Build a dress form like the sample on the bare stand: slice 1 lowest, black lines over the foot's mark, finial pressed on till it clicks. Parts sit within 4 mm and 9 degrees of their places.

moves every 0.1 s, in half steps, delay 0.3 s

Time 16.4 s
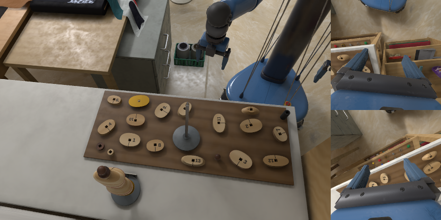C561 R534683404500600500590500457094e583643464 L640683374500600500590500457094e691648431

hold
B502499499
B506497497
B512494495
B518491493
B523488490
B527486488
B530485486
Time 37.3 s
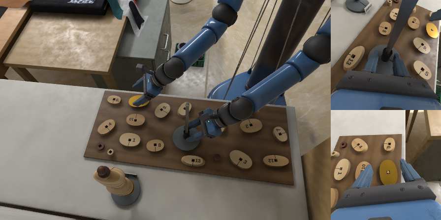C561 R454705382427568494492500600076e549660446 L507708338425565489486500599040e617650386

R500526500 L515486502
R500514500500500500500 L504496501
hold
hold
R501502502
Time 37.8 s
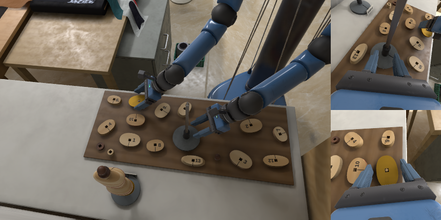C561 R454714382427568495493500600071e548660445 L514702339425565489486500599040e624655389

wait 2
R501482502 L522502498501500504500
R502458499498498501500 L549506497504498507500
R511426480491496506500 L574508499507494511500
R526406466487492512500 L591506500507492512500
R545398459486494510500 L604504503507492512500
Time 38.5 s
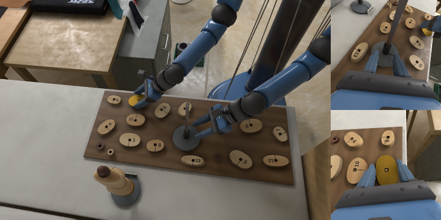C561 R454713382427568495493500600060e548660445 L517702339423564490486499599040e626656390

R560398455486502504500 L607502504507492512500
R569404457493508496500 L596506503507492512500
R572408460499512490500 L582510503507492511500
R572410460503512487500 L565512503506492507500
R572404460502510485500 L549512505505492505500
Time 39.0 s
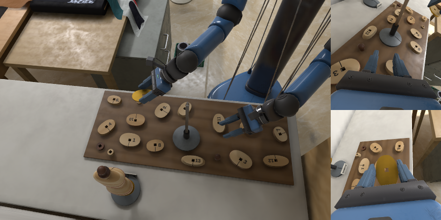C561 R465687372424563486490511599060e554662447 L543703339418555488479490597040e647665400

R568400459498506486500 L528506503
R563396456497502490500
R559396449497498495500
R554400440495498497500
R549418427501504502500
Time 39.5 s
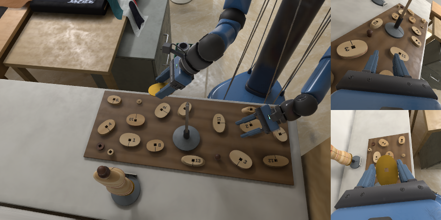C561 R485661361431572491499512599060e554657434 L557706340416552485474485595040e658667409

R547440421507510504500
R544472434512516507500
R538502455517520508500
R529516476514518507500
R518518489509512504500
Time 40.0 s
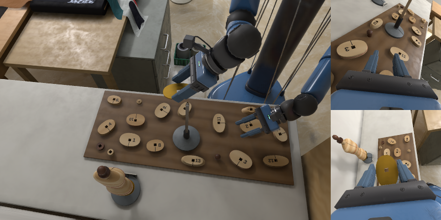C561 R499640343430571496504510599060e556643413 L556706340416552485474485595040e658667409

R510512497505506503500
R502502501
hold
hold
R500508500
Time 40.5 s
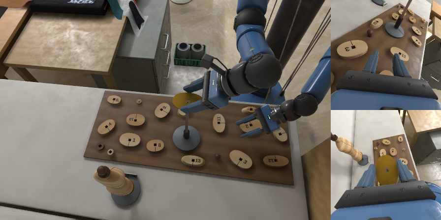C561 R505644338427567512515500599060e560635404 L556706340416552485474485595040e658667409

R502516499
R502520501
R501522502
R500528500
R500536500
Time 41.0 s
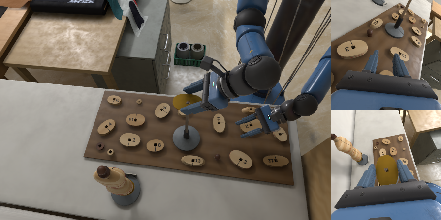C561 R505646338427567511515500599060e560636405 L557706340416552485474485595040e657667409

R502552499499500498500
R502568499
R502586499
R502598499
R502600499
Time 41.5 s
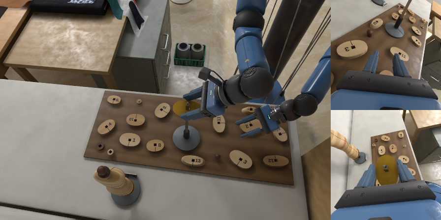C561 R504657338427568512516500599060e560638407 L556706340416552485474485595040e657667409

R502598499
R502588499
R502576499
R502560499
R502548499
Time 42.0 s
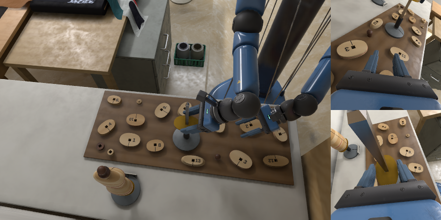C561 R504685338427568512516500599060e561642410 L556706340416552485474485595040e658667409

R502534499
R502522501500500500517
hold
R502500499
hold
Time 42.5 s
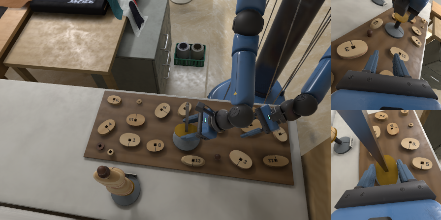C561 R504699338427568511515500599060e560640408 L556706340416552485474485595040e657667409

hold
hold
hold
hold
R512486499 L522496511495504497500
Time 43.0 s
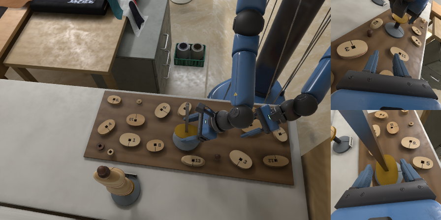C561 R505700338427568511515500599077e560639408 L557706340416552485474485595040e658667409

R528472497499500498496 L547494521488506495500
R544458492495502495500 L564490528484506494500
R550452493488504493500 L569486533482508494500
R542460493481506491500 L562488529484506494500
R529474494480508487500 L546490523488506495500
R514488496487506491500 L522494513
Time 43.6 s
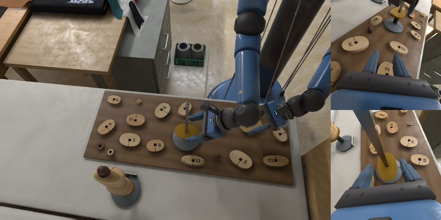C561 R510694337429569511516501599077e563641409 L565705344417553484477493597040e663667416

R501498498
hold
L500500500
hold
hold
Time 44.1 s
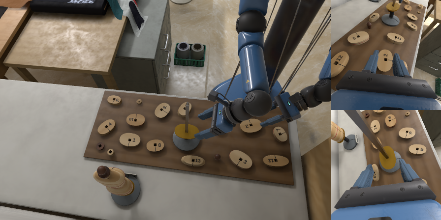C561 R517688336435575505521512597073e565644413 L575702349418555483481502598040e669667425

R501498502
hold
hold
B500499501
B502494507
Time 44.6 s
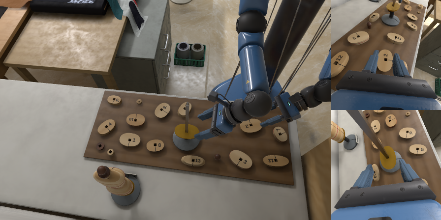C561 R517688336434575505521512597073e564644413 L575702349418555483481502598040e669667425

B505485519
L498500501 B508474533
B512464545
R492502502499500498500 B515456555
B518449563
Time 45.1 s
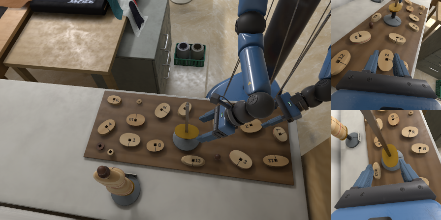C561 R519688332434575502517512598073e563644412 L576702348419554480477502597040e667667426

B520445569
B521443573
B521443573
B520445570
B518449565
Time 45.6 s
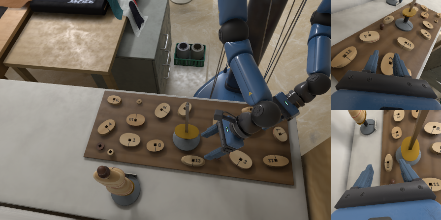C561 R522688316436576487494513599073e549644403 L575702344426555462455502589040e647667440

B515455557
B513463547
B510472536
B505482523
B501493510
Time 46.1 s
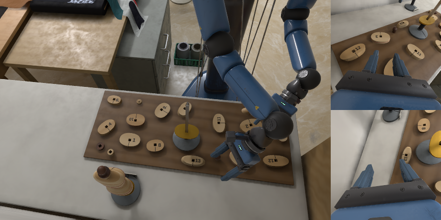C561 R531688299441576472470512595073e536644390 L576703339437555445435502576040e621667451

hold
hold
hold
hold
hold
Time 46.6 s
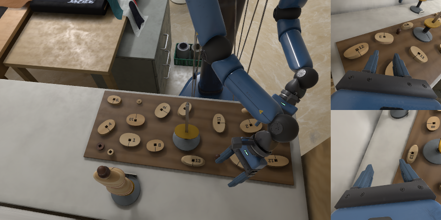C561 R535688295443576468465512593073e533644386 L577703338441555441431502572040e614667453

hold
hold
hold
R482502503497516490500
R461504502493534481500
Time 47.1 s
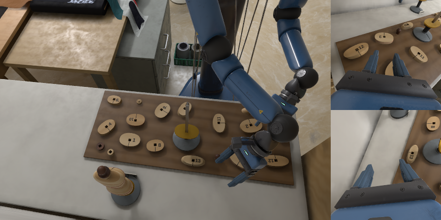C561 R535688295443576468465512593073e533644386 L576703338441555441431502572040e614667453

R448490499488550472500
R443470497485560467500
R443452497482566463500
R446444498479570460500
R444442500479570460500
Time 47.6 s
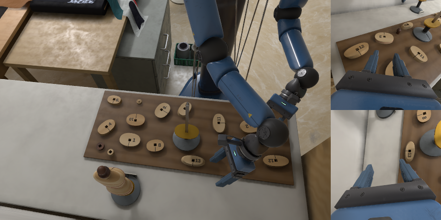C561 R526687296448583479496522597073e529644383 L577703338441555441431502572040e614667453

R441448503481570460500
R436460509481570460500
R433474512483570459500
R432492518487572460500
R432506524492572461500
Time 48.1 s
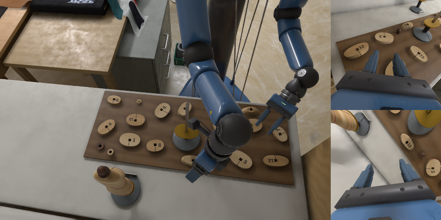C561 R511672295473595488565527571073e517642377 L577703338440555441431502572040e614667453

R434520530497570459500
R437534536502570460500
R440544539509570462500
R443550542517568462500
R448552545523568461500
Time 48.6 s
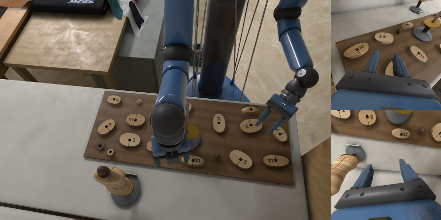C561 R492673302503599488599498510073e500646381 L577703338440555441431502572040e614667453

R449552549525568462500
R449550549530566465500
R449546551534564464500
R450542553536564463500
R448542553538564465500
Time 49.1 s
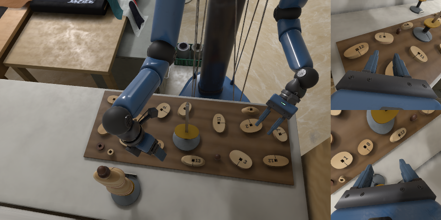C561 R477687314533594495577470444073e487650389 L577703338440555441431502572040e614667453

R446538552539562467500
R445534550535560468500
R452530544530554473500
R458526538527544478500
R468524527518532483500
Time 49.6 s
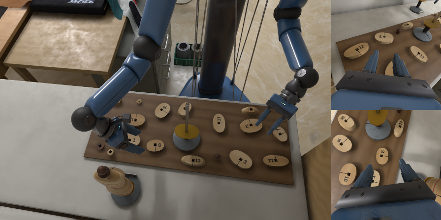C561 R462699328562579497520481404073e474649394 L577703338441555441431502572040e614667453

R478522518511522489500
R490514509507512496500
hold
hold
R500498500
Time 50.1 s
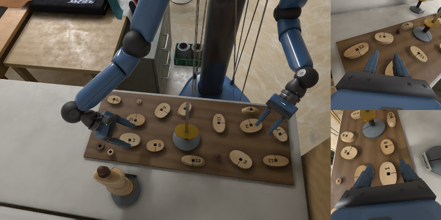C561 R453706337572568488485500401073e465647399 L577703338441555441431502572040e614667453

hold
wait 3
R498498501
hold
hold
hold
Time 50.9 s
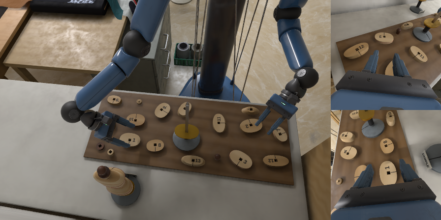C561 R453706336572569488484500401073e465647399 L577703338441555441431502572040e614667453

R498518501
R498536501
R498540501
R496538501500500500473
R498526501
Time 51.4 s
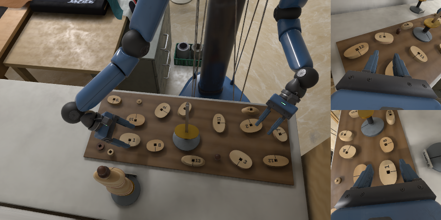C561 R452709336572568488484500401073e464646398 L577703338441555441431502572040e614667453

R500514500
hold
hold
hold
hold
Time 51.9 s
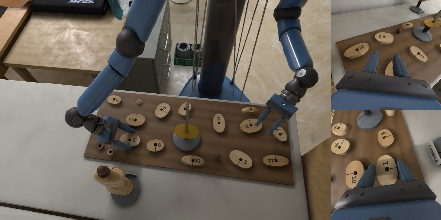C561 R452716337572568488484500401056e461642395 L577703338441555441431502572040e614667453

hold
R500486500
R500470500498498501500
R507458496486488504500
R513450488472474505500
R520454482463464510500
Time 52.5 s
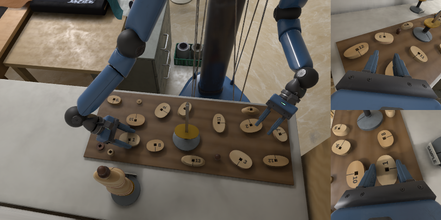C561 R452714336572569488484500401055e461642395 L577703338441555441431502572040e614667453

R523462479460460513500
R522470482463464510500
R519476487471472508500
R511486493483484505500
hold
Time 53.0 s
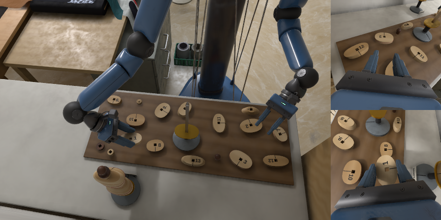C561 R456702332569571488514471405055e468648398 L577703338441555441431502572040e614667453

hold
hold
R500498500 L500498500
R501490502e500490500 L500490500e500490500
R501474502e500474500 L500474500e500474500
R500458500e500462500 L501460502e500462500
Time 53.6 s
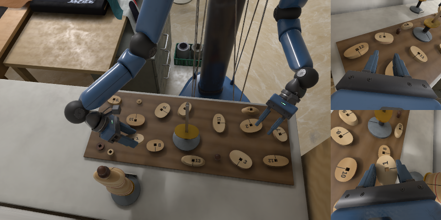C561 R458700331568572487524461411055e470650399 L577703338441555441431502572040e614667453

R500450500e500460500 L501450502e500458500
R501450502e500460500 L500450500e500460500
R500456500e500460500 L500456500e500460500
R500462500e500460500 L500462500e500460500
R500470500e499458498 L500472500e500460500
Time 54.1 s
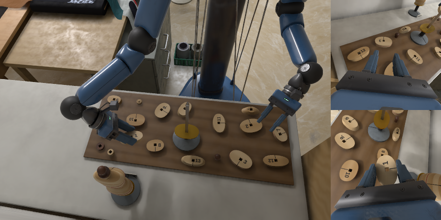C561 R458692331568572487524461411055e470643399 L577694338441555441431502572040e614659453

Re499472498 L500486500e500474500
hold
hold
hold
hold
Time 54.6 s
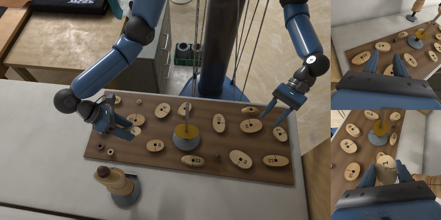C561 R458683331568572487524461411055e470632399 L577685338441555441431502572040e614649453

B500500499
B499504492
B498513480
B497522466
B495530454
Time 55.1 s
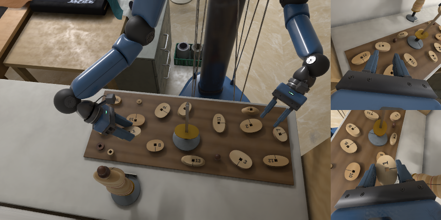C561 R458683331568572487524462411055e470632399 L576686338440555441431502572040e614649453

B494536444
B494541435
B495544429
B495546427
B495545429
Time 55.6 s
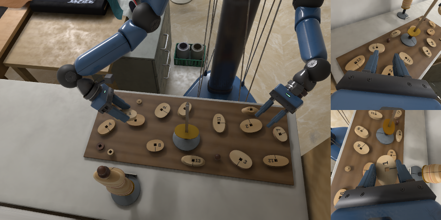C561 R453683352565572476508461408055e475632414 L571685339431555452444502583040e625649447

B494542432
B495538439
B495532449
B496525460
B497516473
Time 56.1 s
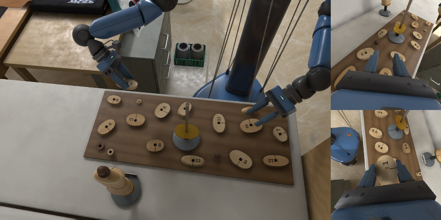C561 R453683386556572459484461409055e490632440 L563686342421555472468502595040e643649431

B499507488
hold
hold
hold
hold
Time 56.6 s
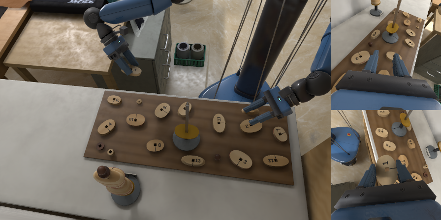C561 R455683399551572453474461411055e500633451 L560685344418555481478502598040e651649422

hold
hold
hold
hold
R505502488501484512500 L510526508502502493533
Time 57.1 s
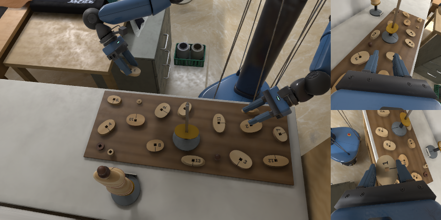C561 R455683399552572454474461411055e500632451 L560685344419555480478502598040e650649422

R512502476502468524500 L526554512505502488500
R519496464504454538500 L535570515506502484500
R525488456505444548500 L538574517506502482500
R528480451506438552500 L533564516505502486500
R530474449508434552500 L526548512503502489500
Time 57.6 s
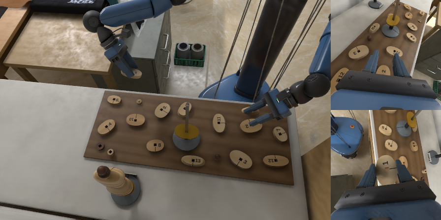C561 R456683396549579463494460408055e501633448 L563693346422560483479501598044e651649423

R530472449509432549500 L512524507502502493500
R532470450509430547500 L503506503
R534468449509430543500
R535464447513430540500
R537460446514428538500
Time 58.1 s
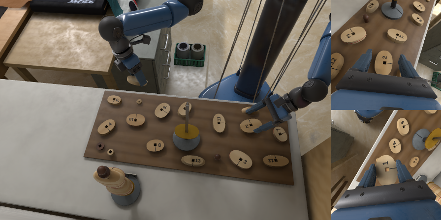C561 R464677382519598491564481426055e513636438 L569706349428568486481500598073e651649424

R537456446516428535500
R537450446518430535500
R539442446518432535500
R542434449519434532500
R545430453521436532500
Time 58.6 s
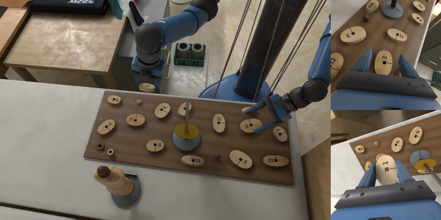C561 R474666367482598504597518484055e524637428 L569706349428568486481500598073e651649424

R548432454525436531500
R550436455531438529500
R552444455536440528500
R552454455544440524500
R549472458549444520500
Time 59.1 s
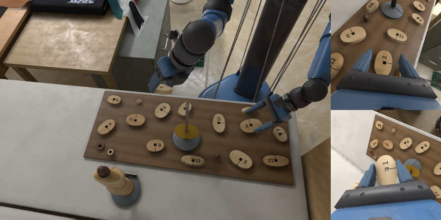C561 R487648354451587502577542549055e535635420 L569706349428568486481500598073e651649424

R543486459552450517500
R534498466549458514500
R528508472542466509500
R520516480531476506500
R511516489521484503500
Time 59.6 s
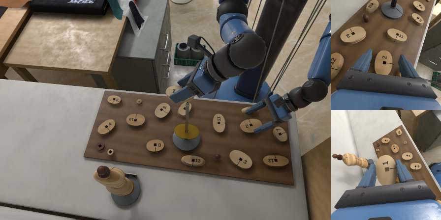C561 R500639342432573507531520593055e545630411 L569706349428568486481500598073e651649424

R505510497
R502504499502498499500
hold
hold
hold
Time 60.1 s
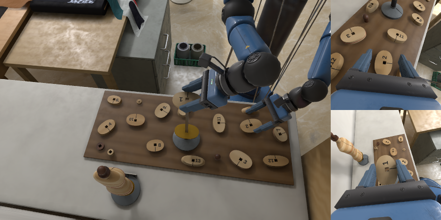C561 R504643338428568511515500599055e549628407 L569706349428568486481500598073e651649424

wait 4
R502500501
R504502501
R504508501
R502514499
R500518500
R500520500
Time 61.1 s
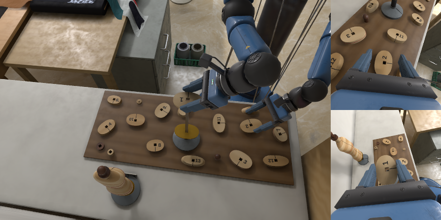C561 R504643338428569511515500599055e549628407 L569706349428568486481500598073e651649424

R500526500
R501536502
R501554502
R500568500
R500584500
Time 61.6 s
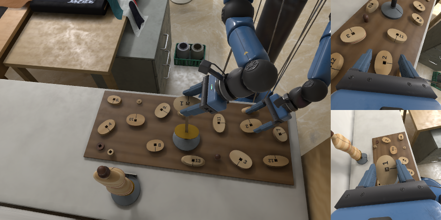C561 R504650338428568511515500599055e549629409 L569706349428568486481500598073e651649424

R500596500
R500600500
R502596499
R502586501
R502576499
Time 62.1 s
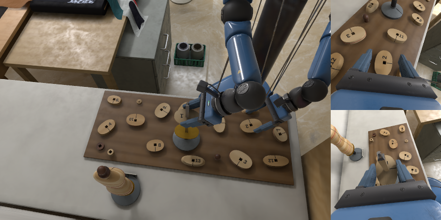C561 R504672338428568511515499599055e549631411 L569706349428568486481500598073e651649424

R502562499
R500548500
R500534500
R501522502500500500518
R502510499
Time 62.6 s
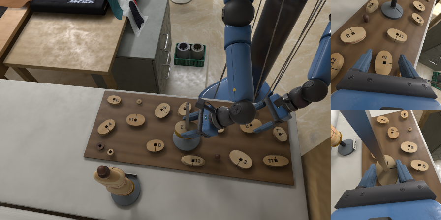C561 R504694338428568511515500599055e549628408 L569706349428568486481500598073e651649424

hold
hold
hold
hold
hold
